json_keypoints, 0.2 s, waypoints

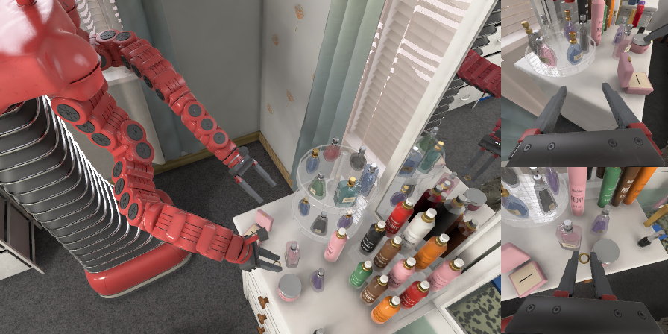R 420 -703 844, 62 -24 -75, -35 -94 2, 22. L 521 -467 827, 38 -76 -52, -88 -48 5, 70. Camera 194 -988 1726, 29 55 -78, 89 -47 -1
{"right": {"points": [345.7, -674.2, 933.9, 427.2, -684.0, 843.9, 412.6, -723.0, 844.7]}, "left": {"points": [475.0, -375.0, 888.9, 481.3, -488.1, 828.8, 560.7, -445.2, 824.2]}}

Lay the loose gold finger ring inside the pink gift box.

{"right": {"points": [341.0, -623.2, 927.0, 422.7, -619.6, 837.6, 417.2, -653.0, 837.6]}, "left": {"points": [475.4, -374.6, 888.9, 481.6, -487.8, 828.9, 561.1, -444.9, 824.3]}}
